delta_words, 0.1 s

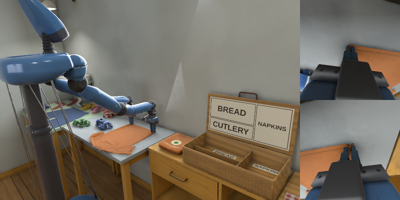R -25 727 1651, 0 100 0, 70 0 -72, 13. L -223 728 1857, 0 100 0, 70 0 -71, 4. Base. Camera 1547, -2 27 96, 100 7 0

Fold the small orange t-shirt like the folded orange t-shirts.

R right 0 tipaway 0 open 7 L right 0 tipaway 0 close 4 B500500500
